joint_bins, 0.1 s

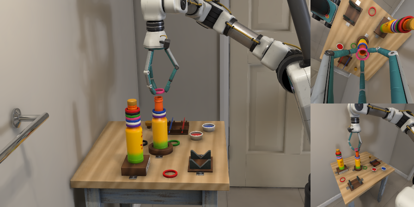R joints 139 23 -88 99 121 -99 74, 587 -3 230, -1 0 -100, 100 9 -1, 40, tips 0 -25 198, 22 13 199, -25 15 199. Torso joints 138. Camera 337 1419 636, 17 -94 -30, -98 -17 -5

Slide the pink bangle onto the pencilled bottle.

128 128 128 128 128 128 128 38 128 128 128 128 128 128 128 128 128 128
